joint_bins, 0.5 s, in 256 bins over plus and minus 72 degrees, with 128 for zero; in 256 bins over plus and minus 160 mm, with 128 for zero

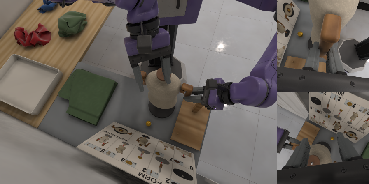R joints 131 23 80 80 76 96 11, 579 -46 1195, 51 13 -85, 28 -96 2, 61. L joints 105 39 74 78 124 87 -105, 546 80 1000, -22 -70 -68, -95 31 -1, 20. Torso joints 683. Base. Camera 757 -38 1559, -38 -12 -92, -3 99 -12

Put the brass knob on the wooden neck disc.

91 115 148 93 93 174 110 165 128 128 128 128 128 128 128 0 128 128 128 128
